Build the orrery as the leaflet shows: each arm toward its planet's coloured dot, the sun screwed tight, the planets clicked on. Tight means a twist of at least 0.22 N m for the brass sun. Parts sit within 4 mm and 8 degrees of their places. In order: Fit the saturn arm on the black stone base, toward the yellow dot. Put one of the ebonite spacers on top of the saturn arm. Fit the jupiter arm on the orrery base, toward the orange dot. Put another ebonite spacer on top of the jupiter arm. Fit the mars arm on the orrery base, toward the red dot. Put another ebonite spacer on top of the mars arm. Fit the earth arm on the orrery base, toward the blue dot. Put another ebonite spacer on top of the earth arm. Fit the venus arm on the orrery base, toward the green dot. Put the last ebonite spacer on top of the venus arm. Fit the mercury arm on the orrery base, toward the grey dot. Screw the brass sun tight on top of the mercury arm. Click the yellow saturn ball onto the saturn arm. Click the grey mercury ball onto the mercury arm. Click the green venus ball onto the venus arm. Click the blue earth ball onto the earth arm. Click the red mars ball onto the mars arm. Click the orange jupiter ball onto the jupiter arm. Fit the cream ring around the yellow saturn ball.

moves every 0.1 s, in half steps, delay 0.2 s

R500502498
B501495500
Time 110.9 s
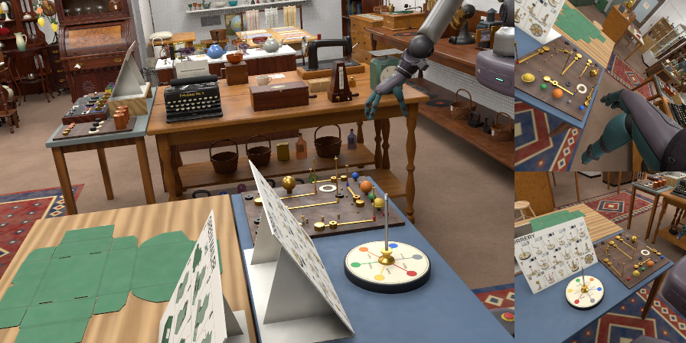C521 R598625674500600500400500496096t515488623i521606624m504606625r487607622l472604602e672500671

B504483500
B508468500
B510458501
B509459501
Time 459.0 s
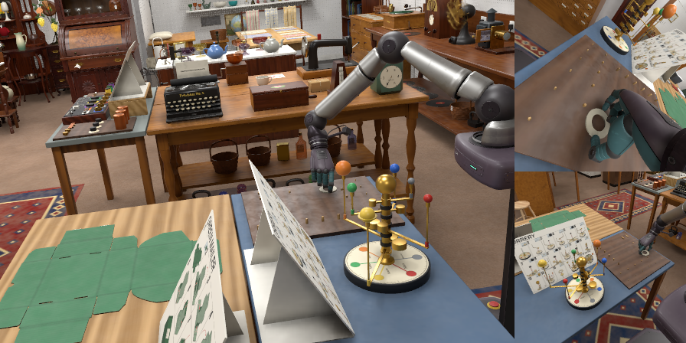C521 R545681658500600500504500400033t515514609i516579610m506544574r490540566l479539560e602571665

Rt500502500i500498500
R502502500t499504500i500494500m500500497r500501498l500500498
Rr500500497
Rm500500497l501500497
R502502500i501495499m500500497r500500497
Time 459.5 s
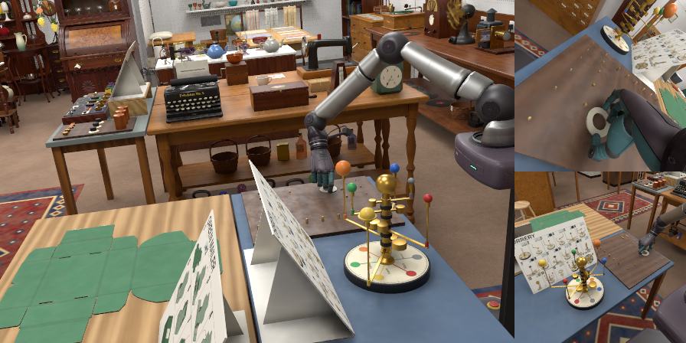C521 R545681658500600500504500400032t516515608i515580609m506544573r490540565l479539559e602571666

R502496500m500500497r500500497l501501497
R502490500
R502484500m500500497r500500497l500500498e501484488
R502478498m500500497r500501498l500500498e501482488
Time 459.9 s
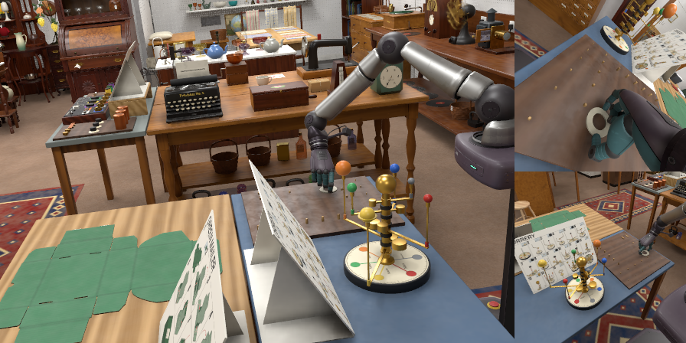C521 R545681658500600500504500400032t515515608i516580609m506544569r490540561l479540555e602571665

R502476498
R502476498m500501498r500501499l500501499
R502474500
R502476500r499501499l500501499
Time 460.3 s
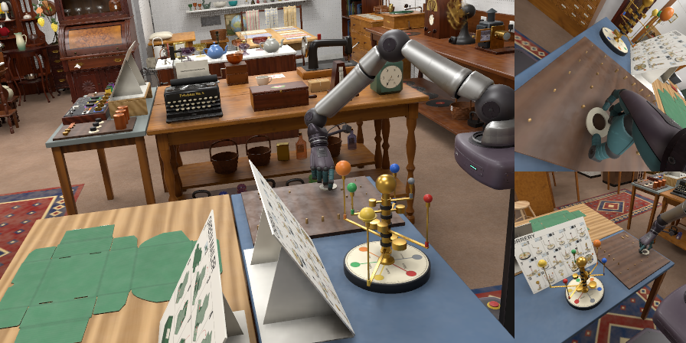C521 R545677658500600500504500400032t515515608i516580609m506544566r490541559l479540553e602568664

hold
hold
hold
hold
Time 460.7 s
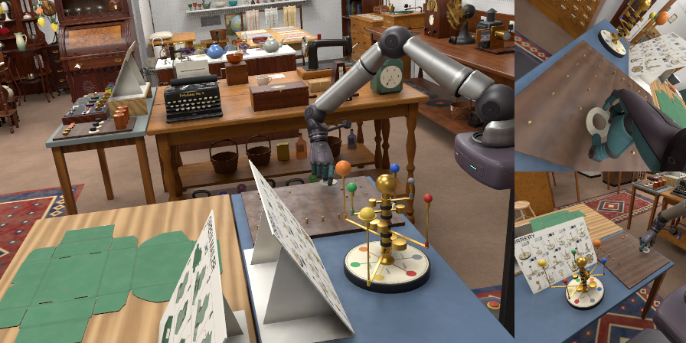C521 R545674658499600500504500400032t515515608i516580609m506545565r490541558l478541552e603566663

R502490498
R501480492500502500500
R502464472500508500500
R502450446500516500500
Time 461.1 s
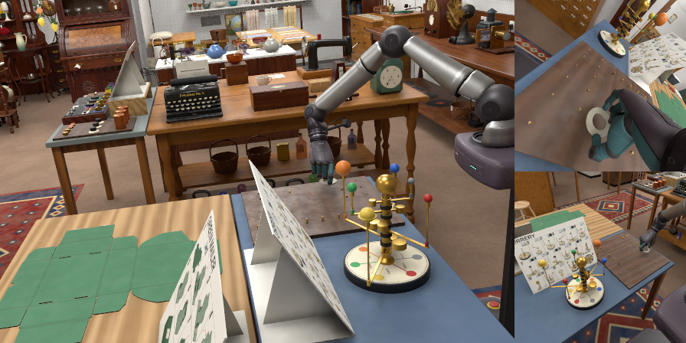C521 R545673658500600500504500400032t515515608i516580609m506545565r490541558l478541552e604565663

R502434418500526500500
R503422400500532500500
R502414390500536500500
R504410383500538500500
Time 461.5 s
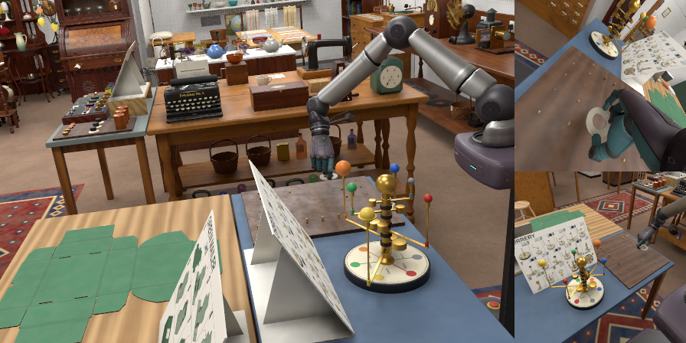C521 R545664648500600500492500400032t515515608i516580609m506545565r490541558l478541552e608555658

R504408381500538500500
R504408381500538500500
R504408381500538500500
R504408381498538500500
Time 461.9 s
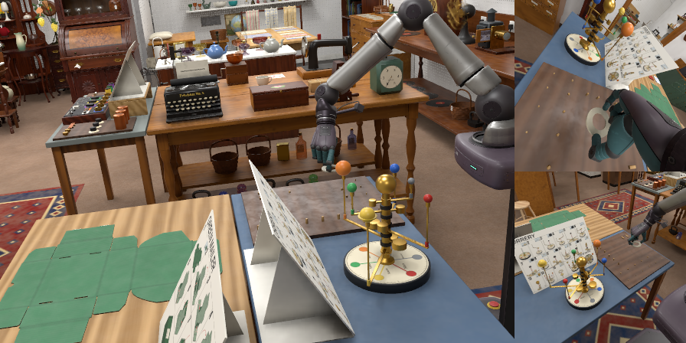C521 R545649630500600500472500404032t515515608i516580609m506545565r490541558l478541552e616542647

R504408381498538500500
R504410381498540500500
R504412379500540500500
R504416377500540500500
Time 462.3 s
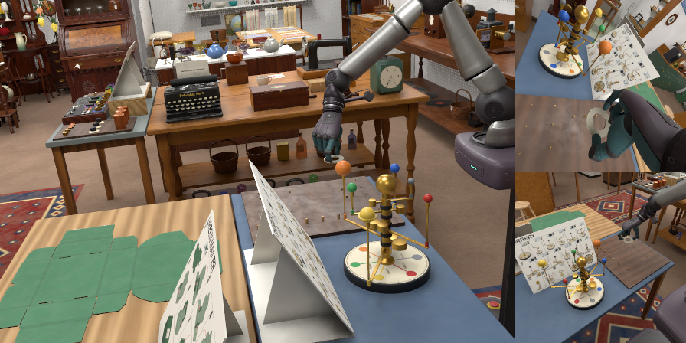C521 R545635611500600500453500412032t515515608i516580609m506545565r490541558l478541552e626531635

R503422373500542502500
R503428371498542502500
R503436367498544502500
R503444367498544500500
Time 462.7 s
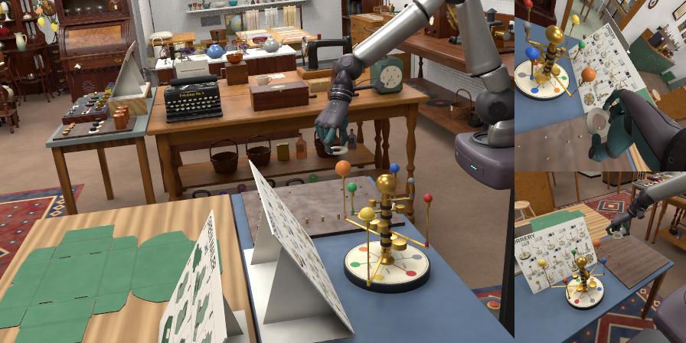C521 R546622592500600500435500424032t515515608i516580609m506545565r490541558l478541552e636525623

R503454369500542500500
R501462376500542500500
R502472380498540502500
R502478384498540502500
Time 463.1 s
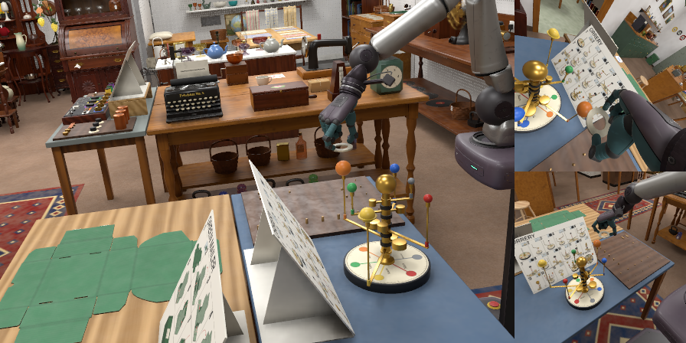C521 R546614571500600501419501441032t515515608i516580609m506545565r490541558l478541552e641523614

R504486383498540502500
R504492381500540502500
R503498371500542502500
R503502363500546502500
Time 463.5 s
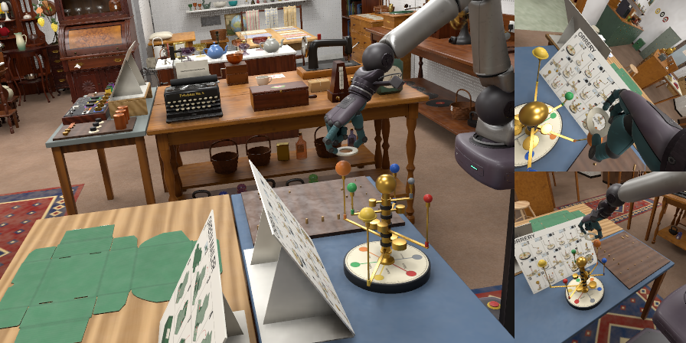C521 R546612553500600500409500459032t515515608i516580609m506545565r490541558l478541552e641524605

R502506356498548502500
R504508353498550502500
R504510351498550502500
R504512353500550502500
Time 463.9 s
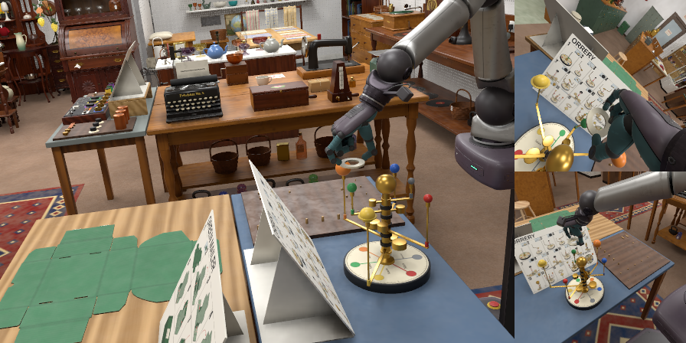C521 R546612531500600500401500483032t515515608i516580609m506545565r490541558l478541552e637528590

R504512353500550500500
R504512361500546500500
R506518387500538500500
R505522421500526502500
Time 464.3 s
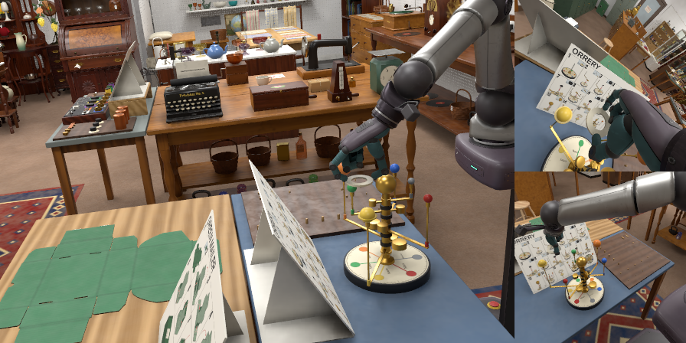C521 R546614508500600500400500510032t515515608i516580609m506545565r490541558l478541552e633538570

R505518458500516502500
R503510482
hold
R502502500498500500500
